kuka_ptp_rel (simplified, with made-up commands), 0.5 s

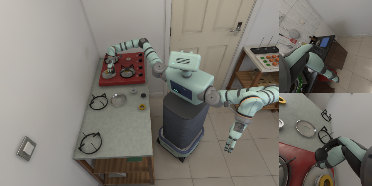R joints 95 139 -103 84 -56 76 90, 283 -654 156, 0 1 -100, 95 32 0, 43, tips 13 9 105, 21 64 105, 5 64 105. L joints 62 133 -19 106 144 -94 59, 400 426 385, 0 0 -100, -97 -25 0, 81, tips 13 10 103, 18 -89 104, 3 -90 105. Torso joints 156. Base. Camera 887 419 1118, -44 -52 -73, -69 71 -9

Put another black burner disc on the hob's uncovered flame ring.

R: PTP_REL {A1 0.54, A2 -7.28, A3 -7.35, A4 -19.57, A5 6.74, A6 -2.24, A7 1.97}
R: GRIP(27.8)
L: PTP_REL {A1 0.09, A2 0.00, A3 -0.14, A4 0.09, A5 -0.05, A6 0.07, A7 -0.01}
